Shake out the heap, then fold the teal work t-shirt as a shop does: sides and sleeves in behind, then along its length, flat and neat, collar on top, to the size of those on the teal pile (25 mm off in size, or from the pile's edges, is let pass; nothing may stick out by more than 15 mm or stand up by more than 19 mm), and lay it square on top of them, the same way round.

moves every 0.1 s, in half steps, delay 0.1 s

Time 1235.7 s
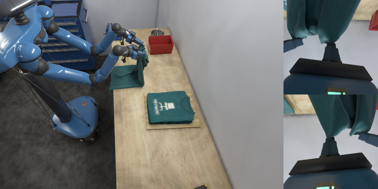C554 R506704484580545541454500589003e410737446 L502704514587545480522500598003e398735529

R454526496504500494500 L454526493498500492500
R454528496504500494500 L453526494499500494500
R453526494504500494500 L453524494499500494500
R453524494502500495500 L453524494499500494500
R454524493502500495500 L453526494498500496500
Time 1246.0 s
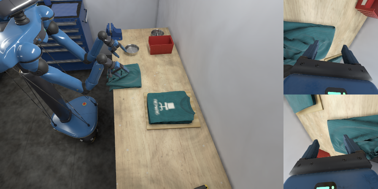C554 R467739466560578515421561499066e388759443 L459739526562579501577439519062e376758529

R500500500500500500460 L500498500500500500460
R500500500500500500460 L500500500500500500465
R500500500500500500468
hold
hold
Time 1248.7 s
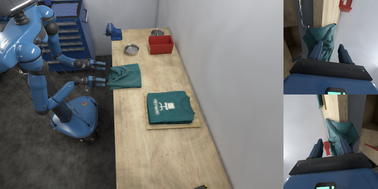C554 R424768466597520512480598497052e315768399 L418768514597520512520402502052e296769551

hold
R502500499500500500500
hold
hold
R505486493498500505494 L505492497501500502500
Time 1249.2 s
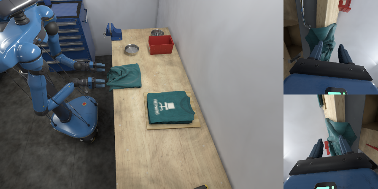C554 R423770466598517512483598498052e315767397 L417770514598517512517402503052e295768553

R511474486499500512484 L513484494500500504496
R522462481497500517500 L518478487500500509500
R530452479497500521475 L523474482499500512493
R535450481496500524500 L528478475500500513500
R539454483497500526480 L532484473500500513500
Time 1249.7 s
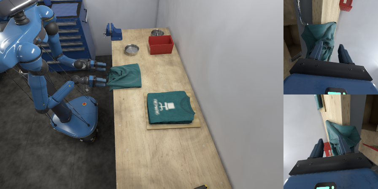C554 R427762462595529512471596496041e314769405 L421766511597523512523403503052e301771549

R544460485497500526500 L538490468498500514500
R549462487496500524495 L542494464498500514497
R552464488496500524500 L545496460497500512500
R556468491498500523497 L546498462497500512500
R557472494498500523500 L543502470499500512500
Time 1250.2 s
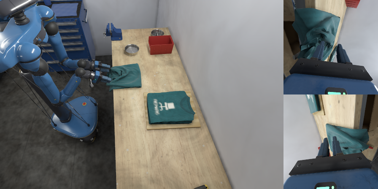C554 R440751458585551511449586493016e337775426 L431763502593535512535406504042e317775537

R559476498495500522500 L540506478500500509500
R561480502497500521500 L539510483499500507500
R559482502497502521500 L536516487
R547486501497502517500 L528516493499502503500
R535492503499500512503 L519512498
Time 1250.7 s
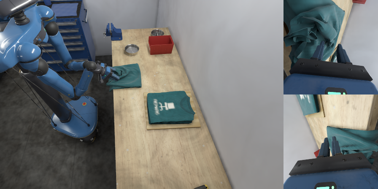C554 R457745458573568509432573491013e369769437 L443765496590542512542409505042e330775529

R519496502 L508506498
hold
R497500499500500500496
hold
hold
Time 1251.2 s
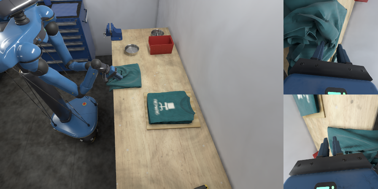C554 R461744458569572509429569491016e376766439 L445767495590543511543410505042e331775528

hold
hold
hold
hold
L504500500
L512502501499498503500
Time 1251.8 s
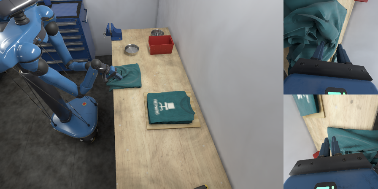C554 R461744458569572509429569491011e376766439 L445767496590543511543410505042e331775528

L518502500
L522502500
L523502502
L523502502
L523500502
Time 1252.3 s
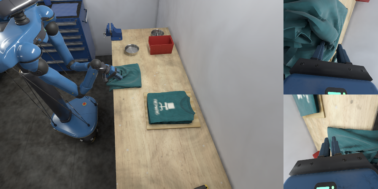C554 R461744458569572509429569491011e376766439 L451768496589544512544410506042e335774526

L521500503
L517500503
L512500503
L507500501
hold
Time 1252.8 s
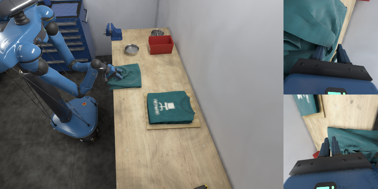C554 R461744458569572509429569491011e376766439 L456768497589544512544410506042e339773525

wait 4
L498500501500500500485
L498502501499500498470
hold
hold
hold
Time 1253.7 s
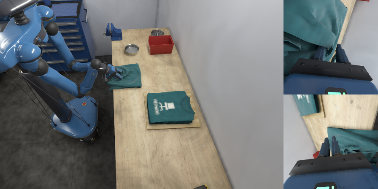C554 R461744458569572509429569491011e376766439 L456769497589544512543410506029e338773525

hold
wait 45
L500498500500502500494
L500498500500502500494
L500500500500500500494
hold
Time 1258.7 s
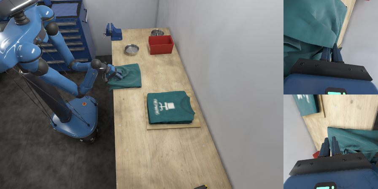C554 R461744458569572509429569491011e376766439 L456768496589544511543410506012e338773525

hold
hold
hold
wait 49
L494496501501500497500
L488492499500500496500
